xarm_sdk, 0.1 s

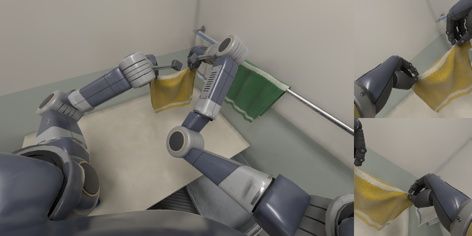R 631 19 1210, 31 24 -92, 81 44 39, 0, tips 19 44 123, 23 59 126, 4 56 124, -12 53 122, -27 55 109. L 539 176 1210, 40 5 -92, -87 -29 -39, 0, tips 18 -43 123, 25 -56 126, 4 -52 124, -13 -49 122, -28 -50 109. Base. Head 9 54. Camera 107 13 1525, 57 9 -81, 15 -99 0
right.set_servo_cartesian([631.5, 19.5, 1210.3, 157.0, -2.9, 120.1])
right.set_gripper_position(0)
right.move_thumb(19.1, 43.6, 122.5)
right.move_index(22.6, 59.4, 125.5)
right.move_middle(4.3, 55.6, 123.9)
right.move_ring(-12.5, 52.7, 121.8)
right.move_little(-27.4, 54.6, 109.0)
left.set_servo_cartesian([539.0, 175.5, 1210.5, -156.8, -4.0, -73.6])
left.set_gripper_position(0)
left.move_thumb(18.4, -43.0, 123.1)
left.move_index(25.2, -56.0, 125.9)
left.move_middle(3.6, -52.0, 124.3)
left.move_ring(-12.7, -48.6, 121.7)
left.move_little(-27.8, -50.2, 109.2)
base.move(0.0, 0.0, 0.0)
head.move(8.6, 54.3)

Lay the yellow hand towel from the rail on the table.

right.set_servo_cartesian([640.3, 23.1, 1192.5, 157.6, -3.1, 122.5])
right.move_thumb(18.4, 65.6, 111.1)
right.move_index(20.4, 42.4, 118.5)
right.move_middle(4.5, 50.9, 121.5)
right.move_ring(-12.5, 52.6, 121.8)
left.set_servo_cartesian([542.3, 176.2, 1192.5, -157.4, -3.9, -71.6])
left.move_thumb(18.7, -67.7, 111.0)
left.move_index(19.8, -39.0, 118.8)
left.move_middle(4.2, -46.5, 121.7)
left.move_ring(-12.7, -48.5, 121.7)
left.move_little(-27.7, -50.1, 109.2)
